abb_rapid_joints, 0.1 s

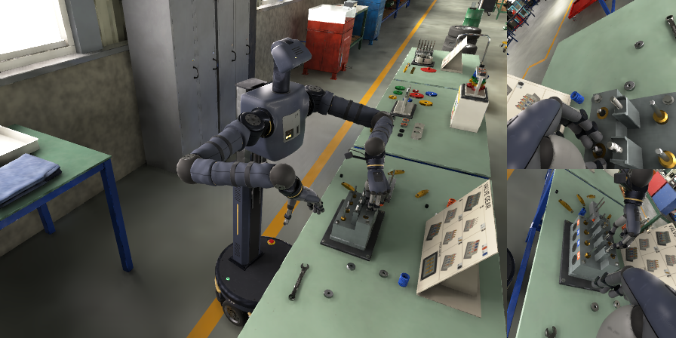R joints 64 84 -52 103 122 -82 -58, 420 -370 1089, 0 1 -100, 21 98 1, 96, tips 15 -12 123, 21 106 124, 4 106 125, -13 107 122, -28 104 102. L joints 79 23 -82 100 61 -63 33, 530 -47 1000, 0 -1 -100, -68 73 0, 18, tips 15 -30 124, 24 -64 126, 7 -63 125, -10 -40 66, -22 -39 59. Torso joints 729. Base. Camera 883 -1178 1823, -54 66 -53, 76 65 3
T_ROB_R: MoveAbsJ [63.9,84.5,-52.2,103.5,122.2,-82.2,-58.4], vmax, fine, tool0;
T_ROB_R: g_MoveTo 96.0;
T_ROB_R: Set_thumb [15.0,-12.1,123.1];
T_ROB_R: Set_index [21.1,105.7,124.2];
T_ROB_R: Set_middle [4.0,106.3,125.3];
T_ROB_R: Set_ring [-12.5,106.7,121.6];
T_ROB_R: Set_little [-28.1,104.4,102.2];
T_ROB_L: MoveAbsJ [78.9,23.1,-82.4,100.3,61.3,-62.7,33.2], vmax, fine, tool0;
T_ROB_L: g_MoveTo 18.5;
T_ROB_L: Set_thumb [14.6,-30.1,124.4];
T_ROB_L: Set_index [24.0,-63.7,125.8];
T_ROB_L: Set_middle [6.6,-63.5,125.2];
T_ROB_L: Set_ring [-9.7,-40.2,65.9];
T_ROB_L: Set_little [-21.7,-39.3,59.1];
Set_torso [728.7];
Set_base [0.0,0.0,0.0];

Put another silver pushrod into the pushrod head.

T_ROB_R: Set_thumb [14.9,-12.0,123.1];
T_ROB_L: MoveAbsJ [80.7,23.3,-81.9,100.8,63.2,-63.6,33.2], vmax, fine, tool0;
T_ROB_L: Set_thumb [14.7,-29.9,124.4];
T_ROB_L: Set_index [23.9,-63.6,125.8];
T_ROB_L: Set_middle [6.6,-63.7,125.2];
T_ROB_L: Set_ring [-9.7,-40.2,66.0];
T_ROB_L: Set_little [-21.3,-39.4,58.4];
